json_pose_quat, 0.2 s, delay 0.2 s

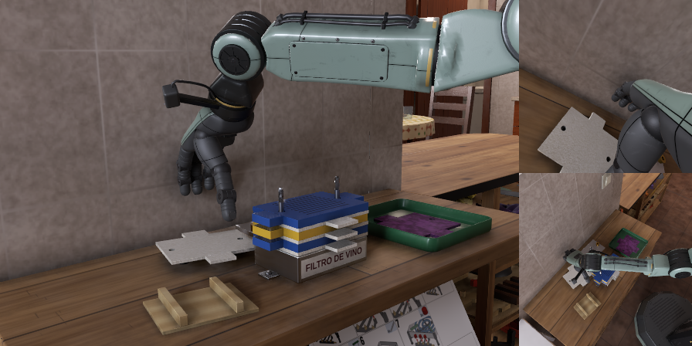R 533 536 87, -1 -1 -100, 98 17 -1, 115, tips 20 -34 136, 27 145 136, 6 146 136, -16 146 132. Camera -241 657 286, 95 -25 -19, -26 -96 -3
{"arm": {"position": [0.533, 0.536, 0.087], "rotation": [0.001, 0.642, 0.766, -0.005], "gripper": 0.115, "thumb": [0.020, -0.034, 0.136], "index": [0.027, 0.145, 0.136], "middle": [0.006, 0.146, 0.136], "ring": [-0.016, 0.146, 0.132]}}

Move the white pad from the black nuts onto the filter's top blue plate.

{"arm": {"position": [0.535, 0.540, 0.048], "rotation": [-0.001, 0.645, 0.764, -0.001], "index": [0.027, 0.144, 0.136], "middle": [0.005, 0.145, 0.137]}}
